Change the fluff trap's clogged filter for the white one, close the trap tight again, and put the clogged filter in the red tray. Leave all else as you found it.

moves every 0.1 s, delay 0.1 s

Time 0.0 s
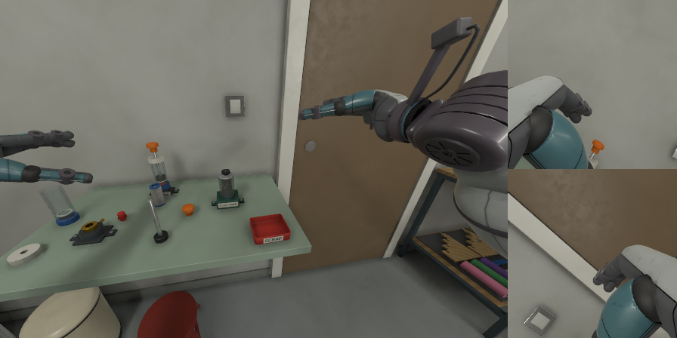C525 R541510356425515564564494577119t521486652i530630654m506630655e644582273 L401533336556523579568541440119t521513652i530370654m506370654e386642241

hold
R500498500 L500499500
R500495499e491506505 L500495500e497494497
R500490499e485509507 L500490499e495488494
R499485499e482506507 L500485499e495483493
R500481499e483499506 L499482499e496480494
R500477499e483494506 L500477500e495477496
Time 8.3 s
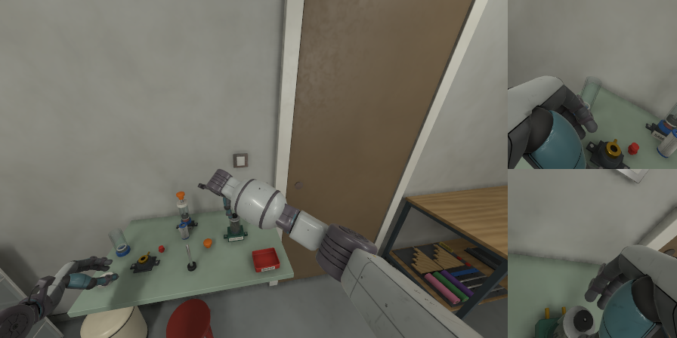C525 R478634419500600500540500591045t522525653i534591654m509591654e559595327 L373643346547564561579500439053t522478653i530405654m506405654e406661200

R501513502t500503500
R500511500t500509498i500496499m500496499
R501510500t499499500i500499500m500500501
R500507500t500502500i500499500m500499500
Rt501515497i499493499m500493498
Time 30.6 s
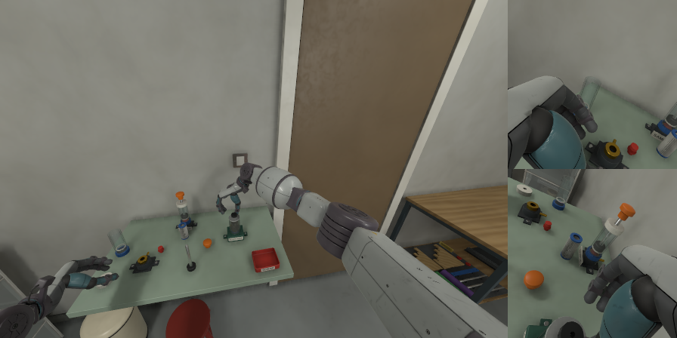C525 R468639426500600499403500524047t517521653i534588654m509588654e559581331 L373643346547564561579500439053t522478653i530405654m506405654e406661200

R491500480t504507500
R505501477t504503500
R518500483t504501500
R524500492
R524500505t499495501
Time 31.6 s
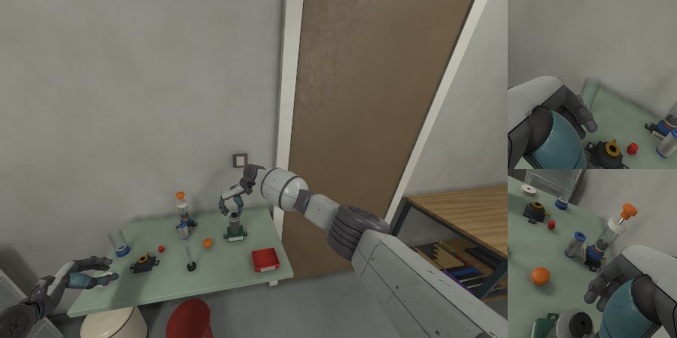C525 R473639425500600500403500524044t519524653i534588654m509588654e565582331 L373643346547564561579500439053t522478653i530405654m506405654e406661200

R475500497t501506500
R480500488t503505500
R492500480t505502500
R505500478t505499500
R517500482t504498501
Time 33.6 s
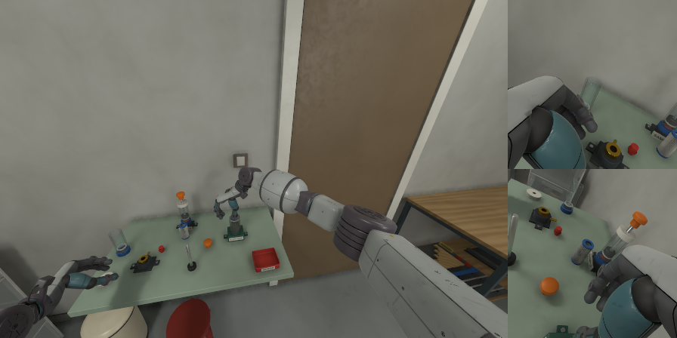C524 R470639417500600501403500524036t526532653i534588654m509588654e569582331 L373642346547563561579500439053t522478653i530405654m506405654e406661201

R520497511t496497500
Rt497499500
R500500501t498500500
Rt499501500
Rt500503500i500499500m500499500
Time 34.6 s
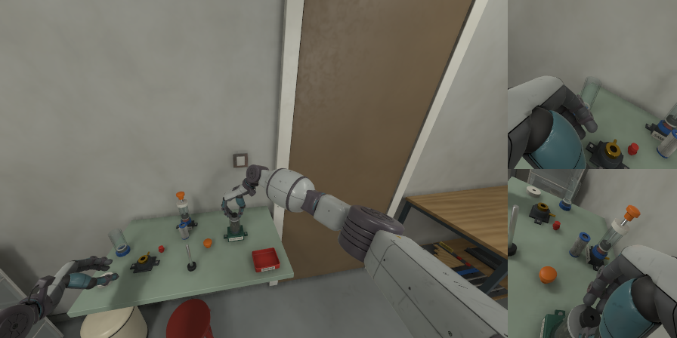C525 R477638420500600500403500524029t521534653i534583654m509583654e573582330 L373643346547564561579500439053t522478653i530405654m506405654e406661200

Rt500499499i500496500m500496500
Ri500496500m500496500
Ri500496500m500496500
Rt500499500i500495500m500496500
Ri500501500m500496500
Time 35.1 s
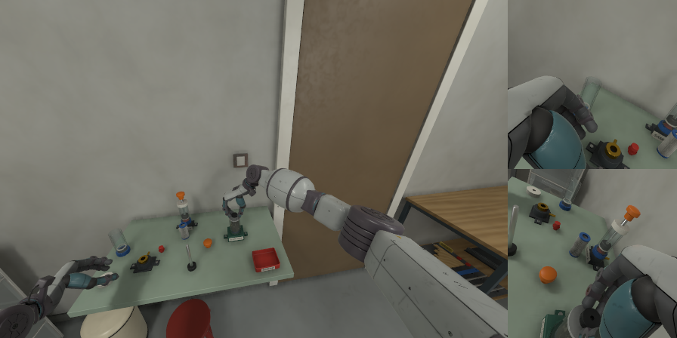C525 R477638420500600500403500524024t521533653i534578655m509576654e573582330 L373643346547564561579500439053t522478653i530405654m506405654e406661200

Rm500496500
Rt500503500i500498500m500500499
Rt501507499i499494499m500498499
R500499500
R500495500m500497499
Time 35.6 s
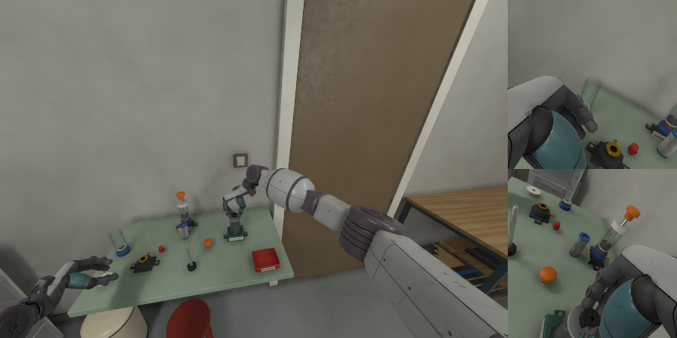C525 R477638420500600500403500524021t521534653i534577655m509575654e573582330 L373643346547564561579500439053t522478653i530405654m506405654e406661200

R500490500t501507499
R500486500500501500500t501509498i500495498m500497498
R500485500500502500500
R500484500500506500500t501511498i499493499m500495499
R499483501500510500500i499493499
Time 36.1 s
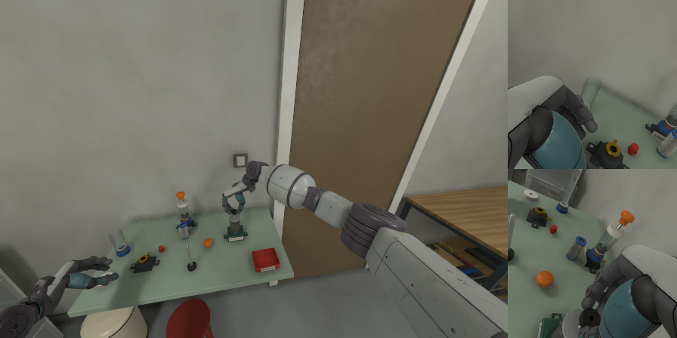C525 R477633420500600500403500526020t521534653i534576654m509574654e574580330 L373643346547564561579500439053t522478653i530405654m506405654e406661200

R496484505500514500500e508486502
R491487509500517500500t501512497i499492498m499495498
R484495514500519500500t501514496i498492497m499494497
R479502518500520500500
R477505521500520500500
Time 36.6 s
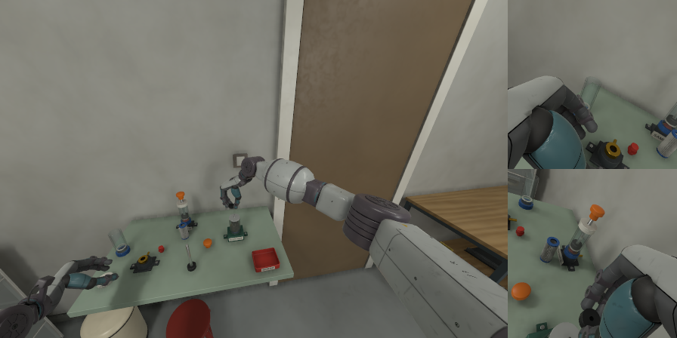C524 R472627424500600499414500551019t521535653i534576655m508573654e575574331 L373642346547564561579500439053t522478653i530405654m506405654e406661200

R477505522501520499500m500495498
R478507520501520499500
R480508518502520500500
R483512516502520500500
R485514515501520500500e472497501
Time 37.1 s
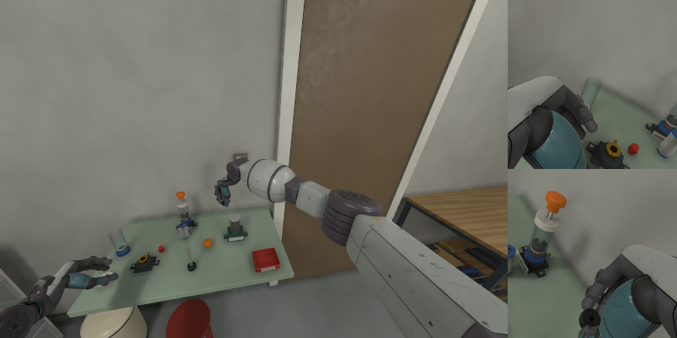C525 R462630434500600499437500578019t521535653i534576655m509573654e560571334 L373643346547564561579500439053t522478653i530405654m506405654e406661200

R488518512501520499500
R490520510501520499500
R493525506501519499500
R495528504501520500500
R498529502501520500500
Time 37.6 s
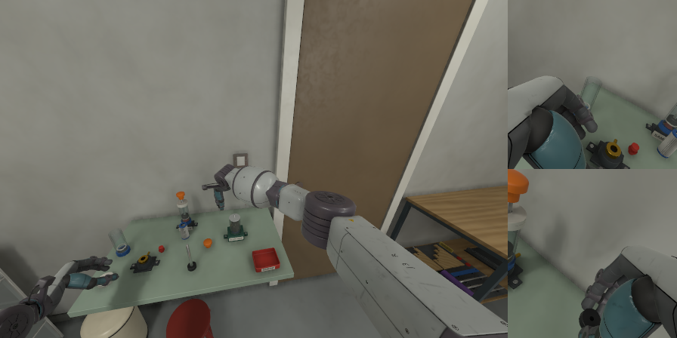C525 R457640439500600500468500595019t521535653i534576655m509573654e547572333 L373643346547564561579500439053t522478653i530405654m506405654e407661200

R499531500501520499500
R500533499500520499500e477511495
R500533499500520499500
R500531500501519499500
R500530500501519499500e466520487
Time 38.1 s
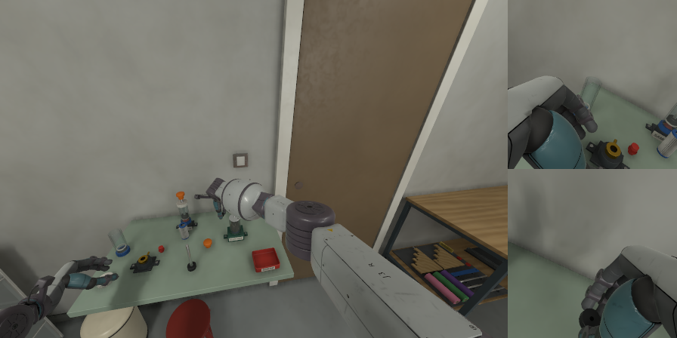C525 R456656440500600500503500600019t521535653i534576655m509573654e536578331 L373643346547564561579500439053t522478653i530405654m506405654e406661200

R500527499500517499500e465519487
R500524498500514499500e467513488
R500519499501509499500
R500515500501505499500
R501512500
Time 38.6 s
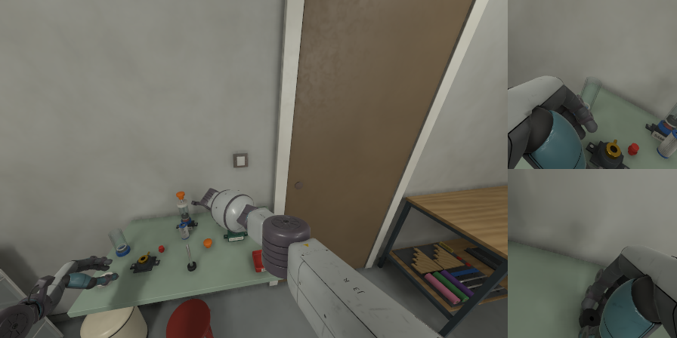C525 R457668440500600500526500597019t521535653i534576655m509573654e520586325 L373643346547564561579500439053t522478653i530405654m506405654e407661200

R499510500
R500505500
hold
hold
hold
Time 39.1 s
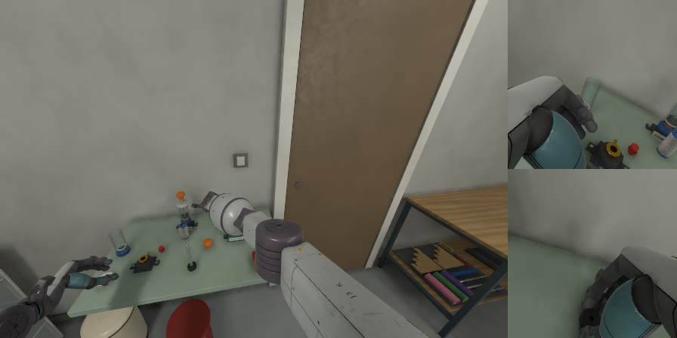C525 R457671440501600500527500596019t521535653i534576655m509573654e516587323 L373643346547564561579500439053t522478653i530405654m506405654e406661200

Rt500513497
Rt500507499i500501501m500499499
Rt500489503i501518504m500512503
Rt500470503i500538503m500529504
Rt500460500i499541500m498543502
Rt501464496i498525498m497541498
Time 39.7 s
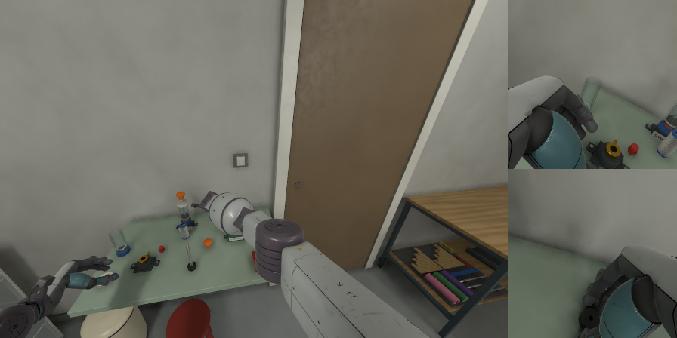C524 R456670440500600501527499596048t521522656i534594659m509587657e516587324 L373643346547564561579500439053t522478653i530405654m506405654e406661201

Rt501480496i496518495
Rt500490497m498516497
Rm499511497
Rm500506498
Rm501500500
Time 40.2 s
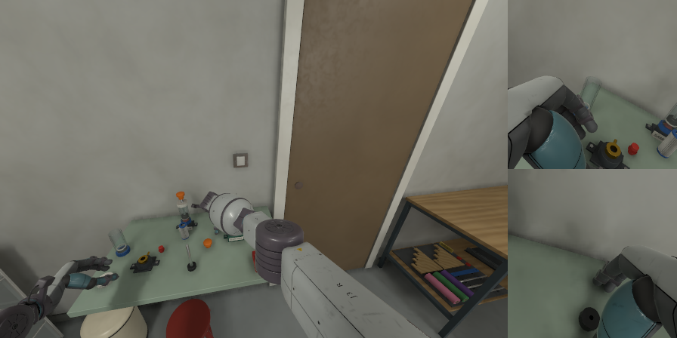C525 R456671440501600500527499596119t521487652i530629654m505631654e516587323 L373643346547564561579500439053t522478653i530405654m506405654e406661200

R500500500m500497501
Rm500497501
hold
hold
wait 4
R501485500502502505500t500508502i500495501m500498500
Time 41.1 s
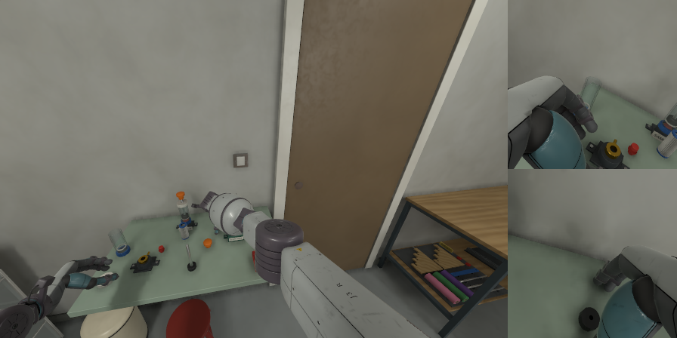C525 R456671440501600500527499596119t521486651i530630653m506631654e516587323 L373643346547564561579500439053t522478653i530405654m506405654e406661200

R502469499505504510500t500511502i500491501m500495500
R507454499507506514500t500513501i500489501m500492500
R509449495507507516500t500512500i500490500m500490500e567489514
R512446492508508517500t500511500i500490500m500490500e568489511
R514447488508507518500t500506500i500490500m500489500e566492505
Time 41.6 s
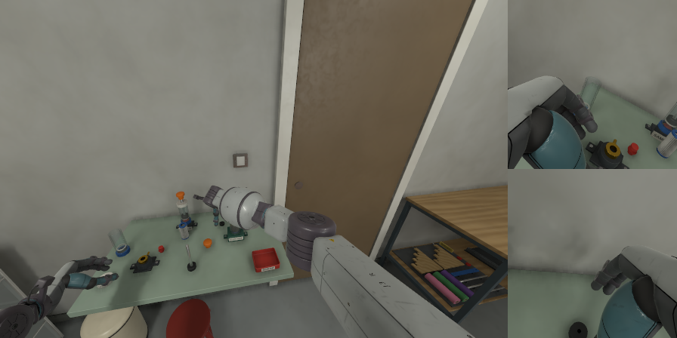C525 R457655439484598510535496594098t521501653i530617655m506622654e540585330 L373642346547564561579500439053t522478653i530405654m506405654e406661200

R519455483508507518500t500506500i500495500m500489500e566501499
R525463479508507518500t500505500i500495500m500489500e566507493
R534480472508508518500i500496500m500495500e568518486
R540489467508508518500t500501500i500499500m500501500e570524479
R543496463508507518500t500505500i500496500m500499500e569529471
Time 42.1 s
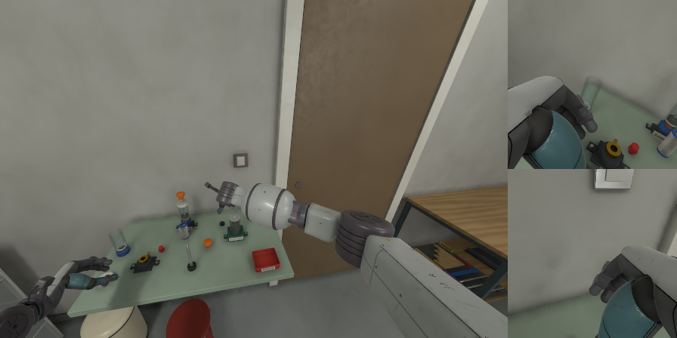C524 R465635432461588526547494588076t521510653i530606655m506606654e573586329 L373643346547564561579500439053t522478653i530405654m506405654e406661200

R544502461508507518500t499500500i500499500m500499500e565532466
R542502463508507517500t500505500i500496500m500497500e558530463
R539503465507506515500t500498500i500501500e550528463
R531502473506505513500m500499500e538522468
R523503480504504510500
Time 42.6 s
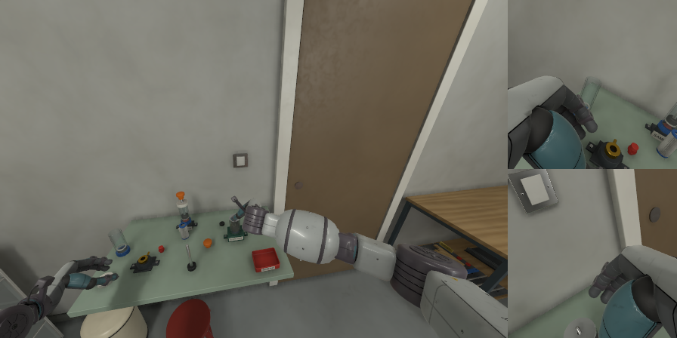C525 R487632413441566546560497580069t521514653i530602655m506605654e604600312 L373642346547563561579500439053t522478653i530405654m506405654e406661200

R512501489t500499500
R505501496501501502500
hold
hold
R493514505
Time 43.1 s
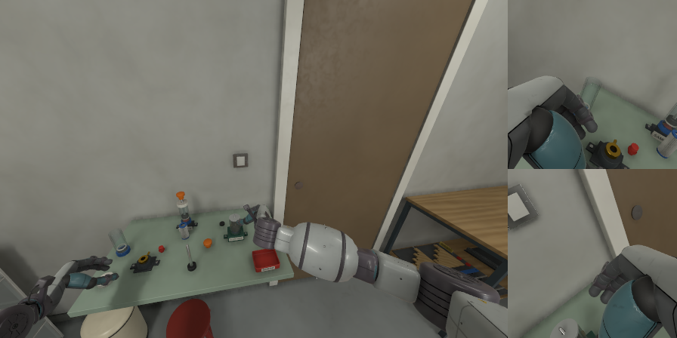C525 R493633407437559551563500578072t521512653i530604655m506604654e611605305 L373643346547564561579500439053t522478653i530405654m506405654e406661200

R487528510e483512503
R482542514e476517504
R480541518e473517504
R479536517e471516505
R480527516e472511506
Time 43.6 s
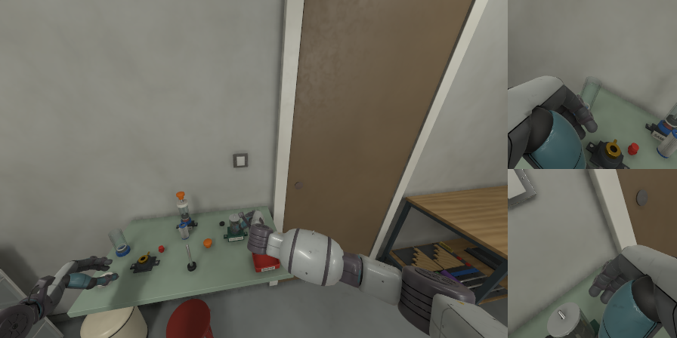C525 R487647413437559551563500578072t521512653i530604655m506604654e602611307 L373643346547564561579500439053t522478653i530405654m506405654e406661200

R482517514
R486511511
R492506506
R497502502
hold
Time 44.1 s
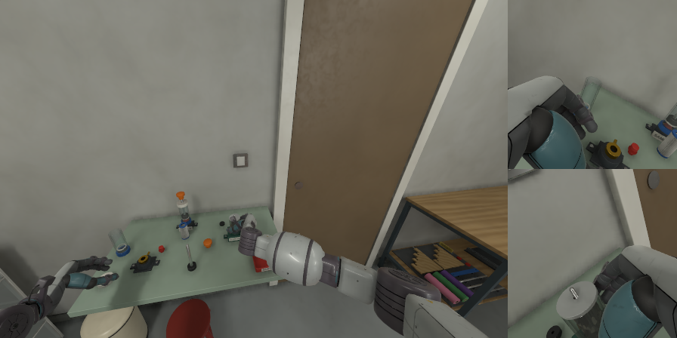C525 R479656419437559551563500578072t521512653i530604655m506604654e592615309 L373643346547564561579500439053t522478653i530405654m506405654e407661200

hold
Rt500502500i500498500m500498500
Rt500505500i500495500m500495500
hold
Rt500504500i500495500m500495500
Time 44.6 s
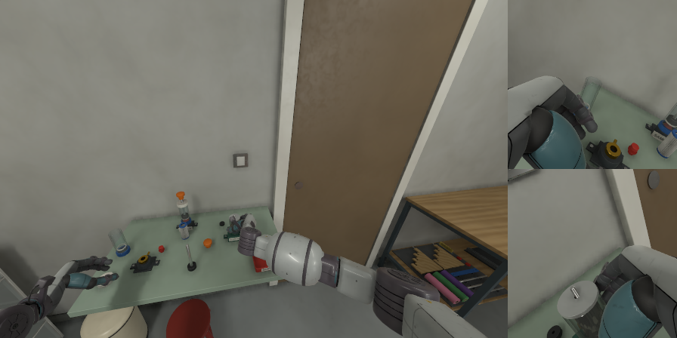C525 R479656419437559551563500578066t521515653i530601655m506601654e591615309 L373643346547564561579500439053t522478653i530405654m506405654e406661200

Rt500504500i500495500m500495500
Rt500504500i500495500m500495500
Rt500504500i500495500m500495500
Rt500504500i500495500m500495500
Rt500504500i500495500m500495500
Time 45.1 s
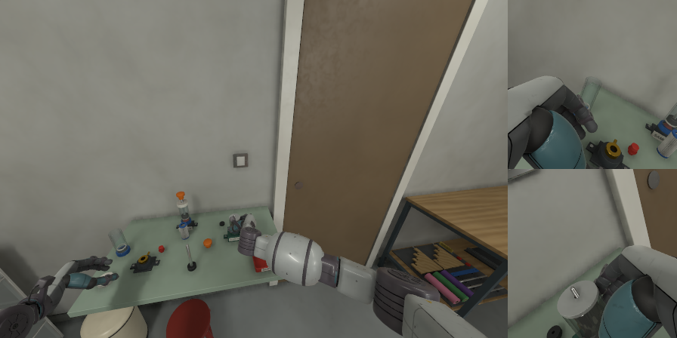C525 R479656419437559551563500578053t521520653i530593655m506594654e591615309 L373643346547564561579500439053t522478653i530405654m506405654e406661200

Rt500502500i500499500m499500500
Rt500508499i500496499m500499499
Rt501513498i500493499m500497499
R500499500t501514498i500492499
R500494501t501515498i500490498m500494499
R500487501i500489498 L502498501
R500480500e504490505 L511489506
R500474500e506487507 L521479513
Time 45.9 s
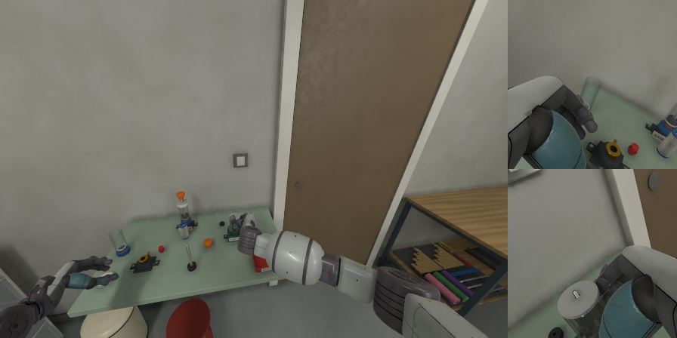C525 R479653419437559551563500578050t521522653i530591654m506592654e592614310 L374642346547564561579500439053t522478653i530405654m506405654e406661201

R500466500e506484508 L531473520
R500461500e506482508 L538474524
R500454501e506479510 L542477527
R503455503e507478509 L544483528
R515465511e511481506 L546491529500500500500
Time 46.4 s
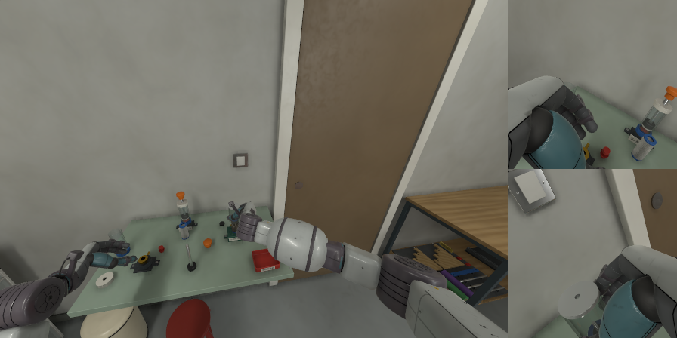C525 R479636419437559551563500578050t521522653i530591654m506592654e594606314 L389631356547564561579501439053t522478653i530405654m506405654e409663215

R529474520500502500500e516483502 L547494530
R542490527500503500500e518488498 L548498530
R545500531500504500500e518492496 L549499530e509501525
R546509532500504500500e515496495 L548499530e505499524
R542518529500504500500e511501494 L545501529e510499526
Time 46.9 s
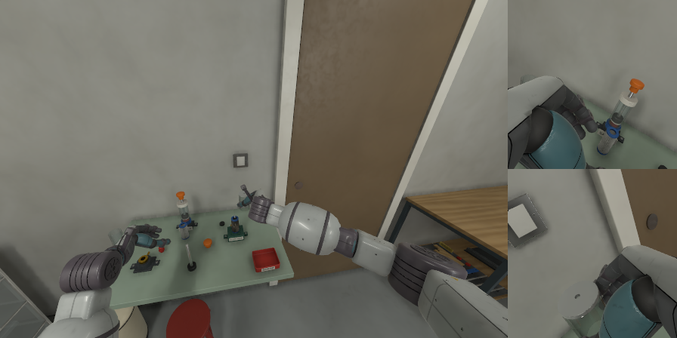C525 R493625429439559553566500575050t521522653i530591654m506592654e601599314 L413628372547564561579501439053t522478653i530405654m506405654e418666231

R534531523500504500500e505510493 L546500530e505497527
R526542517500505500500e497517493 L547500530e506497528
R514553508500505500500e490524492 L547501530e503495529
R504555502501505500500e485527492 L547502530e505495529
R499550499501504500500e484525493 L546503530e509494528
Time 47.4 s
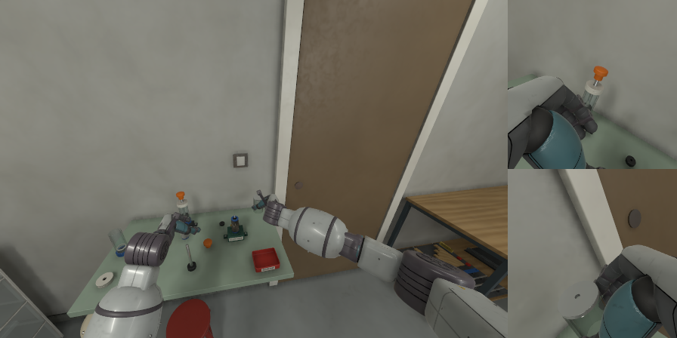C525 R510642440443559557571500570050t521522653i530591654m506592654e603604311 L437628387547564561579500439053t522478653i530405655m506405654e422664245

R499544499500503500500e485522494 L545507528e505493527
R499533499500502500500e488516495 L543509526e507494524
R501523499e492511497 L538511524e503494521
R499515499e494507498 L530512519e498493517
R500510500e496504499 L520509513e496495512
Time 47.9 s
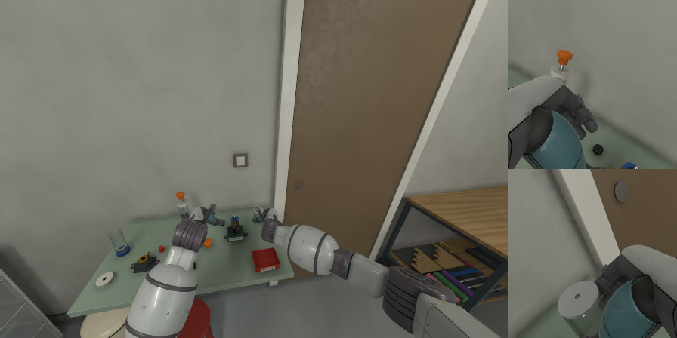C525 R510662440446559560574500567050t521522653i530591654m506592654e597613308 L460632401547564561579501439053t522478653i530405654m506405654e425661259

R499505499 L510505506
L504502502
R501501499 L500499500
hold
Rt501511499i500493499m500496499 L499502501
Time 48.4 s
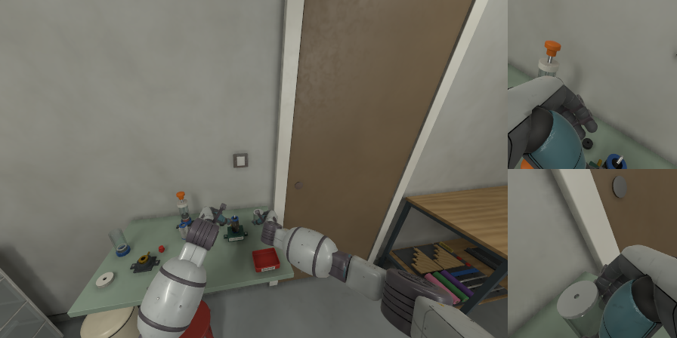C524 R510665440446559560574500567050t521521653i530591654m506592654e596615308 L465634405547564561579501439053t522478653i530405655m506405654e425660263

Rt500504500i500498500m500499500 L501514503
Rt499500500i500501500m500501500 L503526506
Rt499500500 L509534512e507503496
Rt500499500i500501500m500501500 L514532519e500498506
Ri500501500m500501500 L516527521e494494514
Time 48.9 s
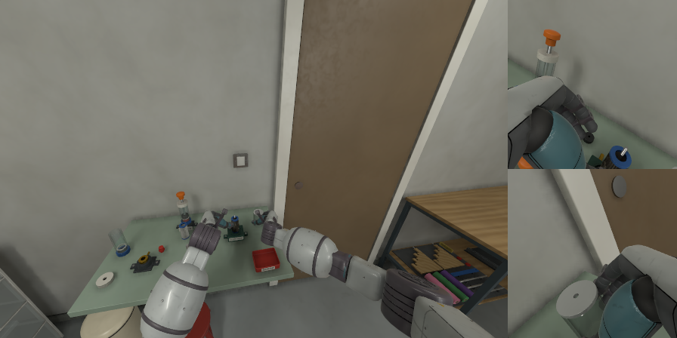C524 R510665440446559560574500567053t522520653i530593655m506593654e596615308 L467643408547564561579501439053t522478653i530405654m506405654e426661261

Rt500497500i500503500m500503500 L514520520e498494515
Rt500494500i500507500m500507500 L513513517e506496512
Rt500492500i500510500m500510500 L511508513e509497509
L506503507
Rt500497500
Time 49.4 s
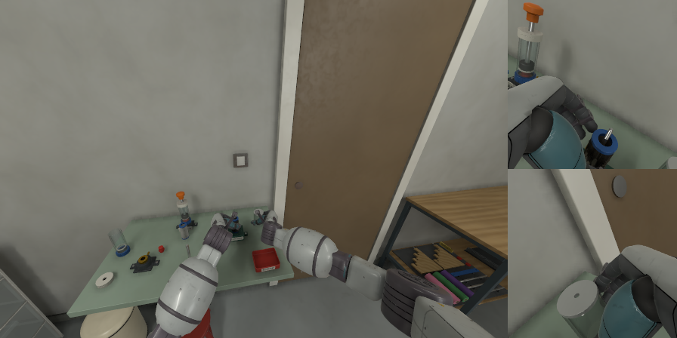C525 R510665440446559560574500567066t522514654i530600655m506600655e596614308 L474652417547564561579501439053t522478653i530405654m506405654e427659267

hold
hold
hold
hold
Rt500501500 Lt500496500i500503500m500503500
Lt500495500i500505500m500505500
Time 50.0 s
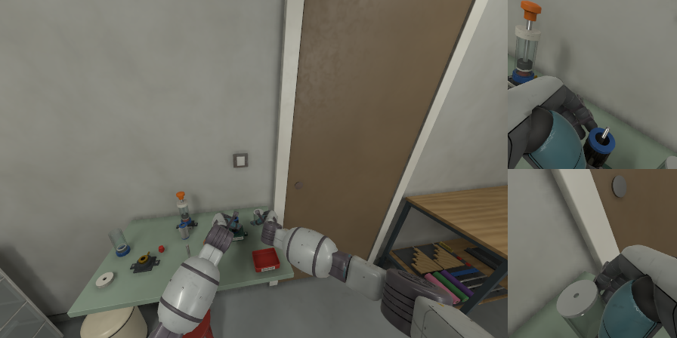C525 R510665440446559560574500567073t522511654i530604655m506604654e596615308 L474653417547564561579501439052t522478653i530405654m506405654e428659267

Lt500495500i500505500m500505500
Lt500496500i500505500m500505500
Lt499496500i500505500m500505500
Li500505500m500505500
Lt500496500i500505500m500505500
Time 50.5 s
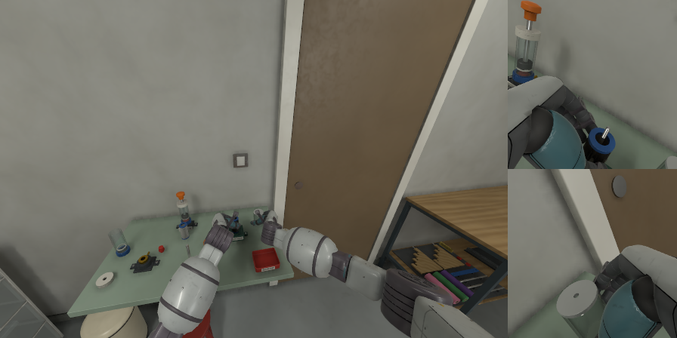C525 R510665440446559560574500567072t521512654i530604655m506604654e596615308 L474653417547564561579501439039t522472653i530413655m506412654e428659267

Lt500496500i500505500m500505500
Lt500501500i501500500m500505500
Lt500501500i500499500m500505500
Lm500505500
Lm500502500
